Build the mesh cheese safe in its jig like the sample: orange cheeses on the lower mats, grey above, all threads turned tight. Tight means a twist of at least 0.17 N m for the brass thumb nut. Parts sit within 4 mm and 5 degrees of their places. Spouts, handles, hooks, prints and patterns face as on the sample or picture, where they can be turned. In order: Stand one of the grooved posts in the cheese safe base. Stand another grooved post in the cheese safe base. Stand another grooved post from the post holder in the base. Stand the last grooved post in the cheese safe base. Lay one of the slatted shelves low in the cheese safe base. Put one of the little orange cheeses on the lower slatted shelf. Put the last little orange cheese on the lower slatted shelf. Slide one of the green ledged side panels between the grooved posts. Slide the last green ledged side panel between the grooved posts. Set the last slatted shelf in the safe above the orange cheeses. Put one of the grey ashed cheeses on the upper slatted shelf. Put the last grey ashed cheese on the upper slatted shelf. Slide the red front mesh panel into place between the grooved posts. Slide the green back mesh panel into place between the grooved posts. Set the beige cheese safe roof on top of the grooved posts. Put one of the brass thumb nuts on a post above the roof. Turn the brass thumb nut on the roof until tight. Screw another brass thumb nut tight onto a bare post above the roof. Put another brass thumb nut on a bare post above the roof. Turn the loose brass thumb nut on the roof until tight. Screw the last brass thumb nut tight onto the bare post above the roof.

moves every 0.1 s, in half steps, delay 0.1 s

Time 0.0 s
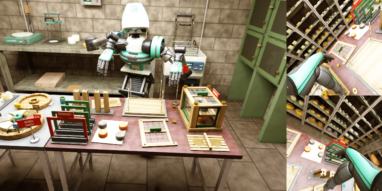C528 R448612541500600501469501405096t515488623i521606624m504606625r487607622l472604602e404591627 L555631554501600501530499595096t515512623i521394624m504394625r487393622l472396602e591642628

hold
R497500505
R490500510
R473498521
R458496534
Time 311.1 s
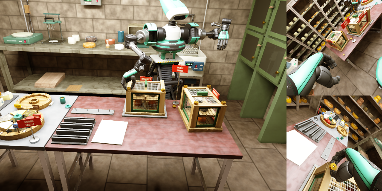C528 R481639540500600500400500507018t512530624i524562625m506564625r490543556l478542551e479581619 L660594652500600501535499594031t515476624i521430625m504430625r487429622l472427609e684583747

hold
Rt510524491i497489496m499489495
R500500500500506500500
R500500500500528500500
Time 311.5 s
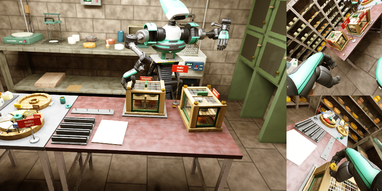C528 R481639540500600500400500508018t513530624i524563625m506563625r490543556l478542551e480581619 L660594652500600501535499594031t515476624i521430625m504430625r487429622l472427609e684583747

R500500500500546500500t510526490i498487495m500488495
R500500502500536500500t511527489
R500500502500516500500
hold
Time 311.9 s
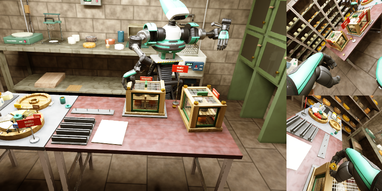C528 R481639540500600500404500529018t513530624i524562624m506564625r490543556l478542551e488582616 L660594652500600501535499594031t515476624i521430625m504430625r487429622l472427609e684583747

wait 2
Rt505513496i498494498m500494498
Rt499500500i499500500m500500501
Rt500499500i500501500m500501500
Rt501499500i500502500m500501500
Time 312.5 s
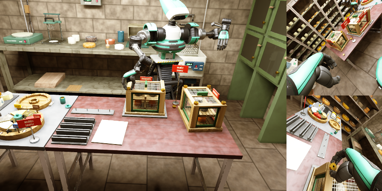C528 R480639540500600500404500530022t512528624i524564625m506565626r490543556l478542551e488582616 L660594652500600501535499594031t515476624i521430625m504430625r487429622l472427609e684583747

Rt501499500i500502500m500502499
Rt501497500i500503500m500503500
Rt502493500i500507500m500505500r500498503l500500502
Rt502495500r500498506l501498505
Ri500503500m500503500r500499505l500499503
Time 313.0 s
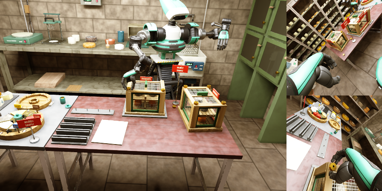C528 R481639540500600500405500530033t514522624i524571625m506570625r490541559l478541553e488582616 L660594652500600501535499594031t515476624i521430625m504430625r487429622l472427609e684583747

Rr500500503l501498505
Rr500500502
Rr500500502
Ri499500501r500500502l500500502
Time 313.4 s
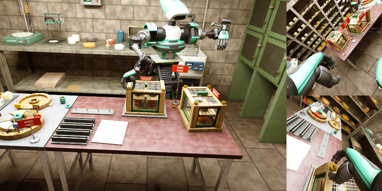C528 R481639540500600500405500530034t515522624i524571625m506571625r490541564l479539559e488582616 L660594652500600501535499594031t515476624i521430625m504430625r487429622l472427609e684583747

Rr500500502
Rr500500502
Rr500500502
hold
R500500500500492500500
R500500498500458500500e449486522
R498498500500422500500
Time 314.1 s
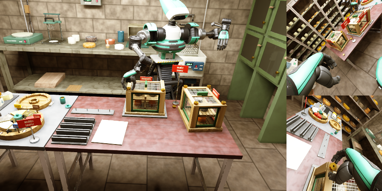C528 R481639540500600500402500519034t515522624i523571626m506571625r490541566l479539559e484581617 L660594652500600501535499594031t515476624i521430625m504430625r487429622l472427609e684583747

R496498503500404500500
R499500504500400500500
R500498502500400498500
R502498502500410498500e430492560
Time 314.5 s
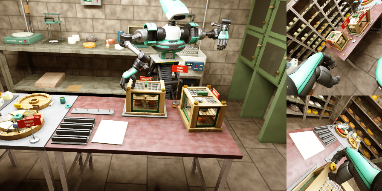C528 R480639540500600501412500453034t515522624i523571626m506571625r490541566l479539559e465579628 L660594652500600501535499594031t515476624i521430625m504430625r487429622l472427609e684582747

R500498500500444500500
R500500500500478500500
hold
hold
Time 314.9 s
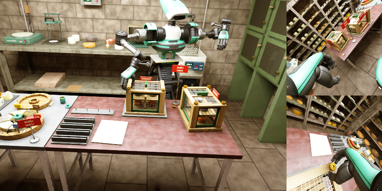C528 R480639540500600501427500432034t515522624i523571626m506571625r490541566l479539559e460579633 L660594652500600501535499594031t515476624i521430625m504430625r487429622l472427609e684582747

Ri500498500
Rt500505501i500494500m500494500
Rt500511501m500490500
Rt500510500i500494500m500495500
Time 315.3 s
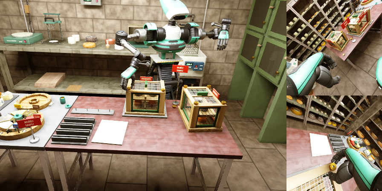C528 R480639540500600500426500432025t515526625i523566626m506566625r490541566l479539559e460579633 L660594652500600501535499594031t515476624i521430625m504430625r487429622l472427609e684582747

Rt500506500i500494500m500495500
Rt501509497i500495498m500496498
Rt503524491i499488496m499488495r500500497l500500498
Rt503525491l501500497
Rt502522492i498490497m500491496r500500497
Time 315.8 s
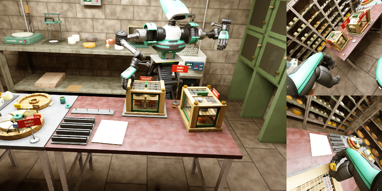C528 R480639540500600501426500432018t515530624i524563625m506563625r490541564l478539558e460579633 L660594652500600501535499594031t515476624i521430625m504430625r487429622l472427609e684582747

Rt503525490i497488496m500489495r500500497l501501498
Rl500500498
R500498498500524500500i498488496r500500497l500500498
R500498498500562500500i498487496m500488495r500500497l500500498
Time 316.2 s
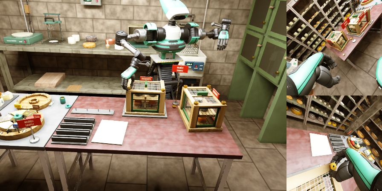C528 R480639540500600500423500436018t514530624i523563625m506563625r490541561l479540555e461579632 L660594652500600501535499594031t515476624i521430625m504430625r487429622l472427609e684582747

R502498498500590500500t504528489i498487495l500501498
R502498500500598500500t508531488i498486495m499486494r500501497l500501498
R502498502500576500500t512531488m498484493l500501498e568504452
R500498502500540500500t515529489i498489496
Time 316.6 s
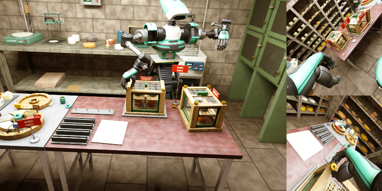C528 R481640540500600500400500490015t505532623i524561625m506564625r490541557l479541552e475580622 L660594652500600501535499594031t515476624i521430625m504430625r487429622l472427609e684582747

Rt518526490m499485493r499501499l500501499
Rt518524491i497491496m500486493
Rt518523492i497491497m500487494r499501499
Rt512516495i498493498m500491496
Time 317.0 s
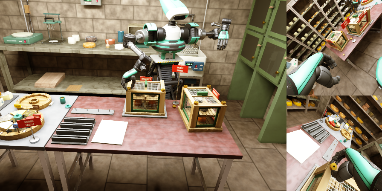C528 R481639540500600500400500495017t512531624i524562625m505564625r490542556l478542551e476580621 L660594652500600501535499594031t515476624i521430625m504430625r487429622l472427609e684583747

Rt500505499i500498500m500497499
Rt495500499i501500500m499500500r500499500
Rt496499500i500501500m500501500
Rt498499500i500502500m500501500
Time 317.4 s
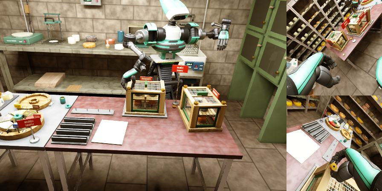C528 R481639540500600500400500495021t508529624i525563625m505566625r490542556l478542551e476580621 L660594652500600501535499594031t515476624i521430625m504430625r487429622l472427609e684583747

Rt499499500i499502500m500502500
R500498502t501494500i500506500m500506500r500500502l500499501
Rt504493500i499507500r500501504l501497503
Rt506495500m501503500r500499505l501497504
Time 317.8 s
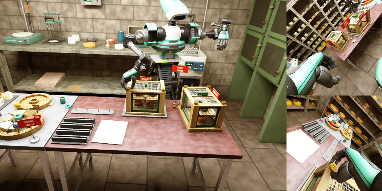C528 R481639540500600500400500495033t510523624i525570625m505571625r490542559l478540553e476580621 L660594652500600501535499594031t515476624i521430625m504430625r487429622l472427609e684583747

Rr500499503l501499505
Rt503500500r500500502
Rr500500502l500500502
Rr500500502l500500502
Rr500500502
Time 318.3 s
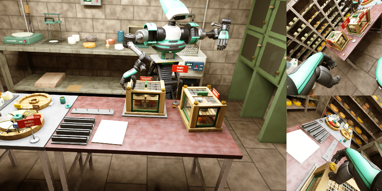C528 R481639540500600500400500495034t514522624i524571625m506571625r490541564l478539559e476580621 L660594652500600501535499594031t515476624i521430625m504430625r487429622l472427609e684583747

Rt501500500r500500502l501500502
Rr500500502
hold
Rr500499501
R500500500500478500500
R500500500500444500500
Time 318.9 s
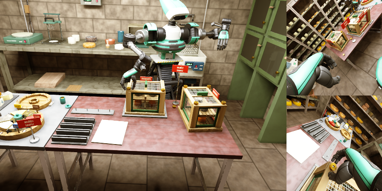C528 R481639540500600500400500491034t515522624i524571625m506571625r490540566l479539560e475580622 L660594652500600501535499594031t515476624i521430625m504430625r487429622l472427609e684583747

R498500500500420500500
R496498503500412500500e428492558
R498498502500432500500
R500498502500466500500
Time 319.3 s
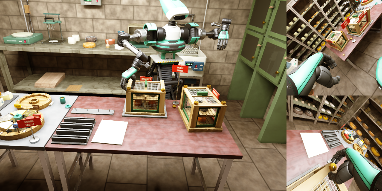C528 R480639540500600501419500441034t515522624i524571625m506571625r490540566l479539560e462579631 L660594652500600501535500594031t515476624i521430625m504430625r487429622l472427609e684582747

hold
hold
hold
Rt500502500i500497500m500496500
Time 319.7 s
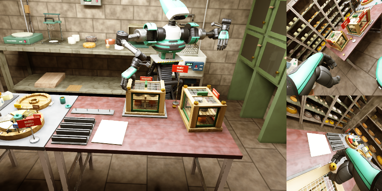C528 R481639540500600501422500438034t515522624i524571625m506571625r490540566l479539560e461579632 L660594652500600501535499594031t515476624i521430625m504430625r487429622l472427609e684582747

Rt500508500i500492500m500491500
Rt500501500i499500500m500499500
Rt501512498i499495499m500495498r500500499l500500499
Rt500501500i500497500m500497500r500500501l500501500
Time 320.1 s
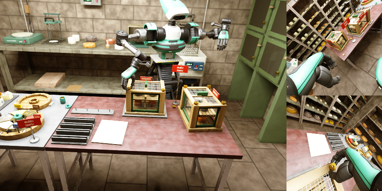C528 R480639540500600501422500438024t515527624i523567625m506566625r490540566l479539560e461579632 L660594652500600501535499594031t515476624i521430625m504430625r487429622l472427609e684582747

Rt500499500m500496500r500500501l500501500
R500500500t500502500i499500500m500499500
R500500500500498500500t502519494i499493497m500492496r500501498l500500498
Rt504533487i498485495m499485493r500500497
R500500500t505537482i498482493m499482491r500500497l501500497
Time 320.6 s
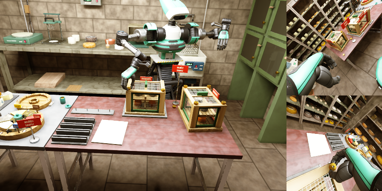C528 R481639540500600501422500437018t515530623i524564624m506563625r490540565l479540558e461579632 L660594652500600501535499594031t515476624i521430625m504430625r487429622l472427609e684582747

Rt504536483r500500497
Rt504537483i497481493m500481491r500500497l501501498
Rr500500497l500500498
Ri497482493r500500497l500500498
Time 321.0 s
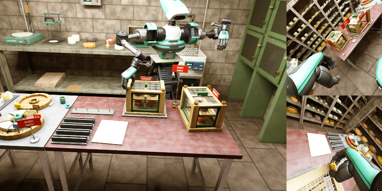C528 R480639540500600500422500437017t515530624i524563625m507563624r490540561l479540555e461579632 L660594652500600501535499594031t515476624i521430625m504430625r487429622l472427609e684582747

R500500500500510500500
R502500498500542500500t504534484i497484494m498483492r500501497l500501498
R502500498500576500500t504533486i497485495m498484493l500501498
R502500498500596500500t505531487i497486495m498484493r500501498l500501498e580502440
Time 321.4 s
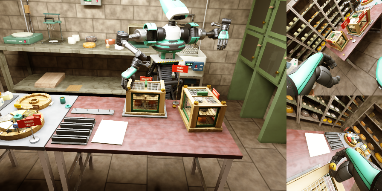C528 R481639540500600500412500453017t512531623i524562624m508564625r490541558l479541553e467579627 L660594652500600501535499594031t515476624i521430625m504430625r487429622l472427609e684582747

R500500500500592500500t509530488i497488496r500501498l500501498
R501500504500560500500t513528489i497490496
Rt515527490r499501499
Rt517526491i498491497m498483493r499502499
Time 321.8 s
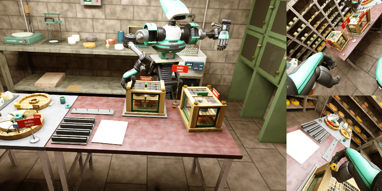C528 R481639540500600500400500502017t506531623i524561624m508565625r490542556l478542551e478580620 L660594652500600501535499594031t515476624i521430625m504430625r487429622l472427609e684582747

Rt517525491
Rm498485493
R500500500502514500500
R500500500500536500500
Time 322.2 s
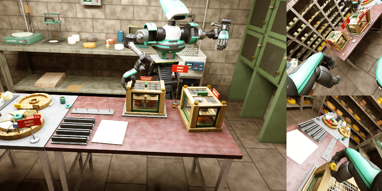C528 R481639540500600500400500505018t512531623i525562625m507564625r490543555l478542551e479580619 L660594652500600501535499594031t515476624i521430625m504430625r487429622l472427609e684582747

R500500500500538500500
R500500502500522500500t512527489i497489496m499484493
hold
Rt513528488i496488495m499483492
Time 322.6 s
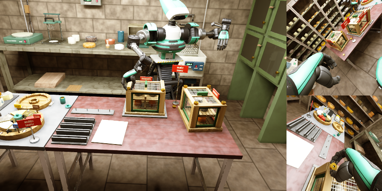C528 R481639540500600500402500521017t512531623i525562625m507565625r490543555l478542551e484581617 L660594652500600501535499594031t515476624i521430625m504430625r487429622l472427609e684582747

hold
Rt510521493i498492497m499487495
Rt503506499i500497500m499496499
Rt500499500i501500500m500501500
Rt500499500i500501500m500501500
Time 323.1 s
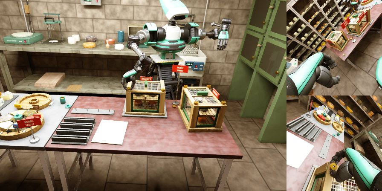C528 R481639540500600500402500521020t512529624i525562625m507566626r490543555l478542551e484581617 L660594652500600501535499594031t515476624i521430625m504430625r487429622l472427609e684582747

Rt501499500i500502500m500502500
Rt501498500i500502500m500502500
Rt501493500i500506500m500506500r500499502l500499501
Rt502494500i499508500m500504500r500498504l500498504
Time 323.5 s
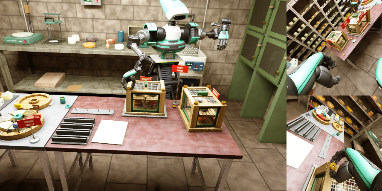C528 R481639540500600500402500522026t513526624i525566625m507569626r490543556l478542551e484581617 L660594652500600501535499594031t515476624i521430625m504430625r487429622l472427609e684582747

Ri498506500r501497505l501497504
Ri499502501r500499506l501499505
hold
Rt501500501i500499500r500500504l500500503
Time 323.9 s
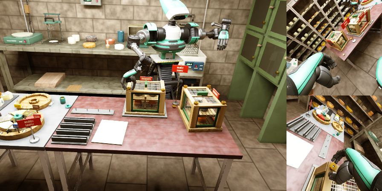C528 R481639540500600500402500522034t514522624i524572626m507571626r490541563l478540557e484581617 L660594652500600501535499594031t515476624i521430625m504430625r487429622l472427609e684582747

Rr500500502
Rr500500502l500500502
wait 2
R500500500500466500500
R498500500500434500500
